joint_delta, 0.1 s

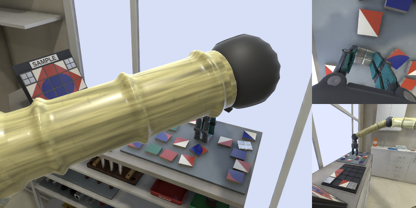R joints 117 62 36 79 -70 -64 -58, 756 -656 30, 0 0 -100, -90 43 0, 48. Torso joints 675. Camera -93 -598 630, 86 13 -50, 15 -99 1

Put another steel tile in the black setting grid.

R507501498503500496501494
